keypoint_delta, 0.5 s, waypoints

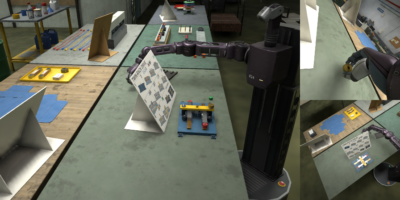R -116 691 1563, -10 99 -7, -79 -13 -60, 21, tips 13 21 104, 20 55 105, 4 55 105, -8 34 51, -18 33 46. Base. Camera 739, -1 46 89, 100 2 0

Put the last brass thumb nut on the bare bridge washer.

R512358509464495472489493490t503526490i498485495m500488495r500501497l500501498 B500500500
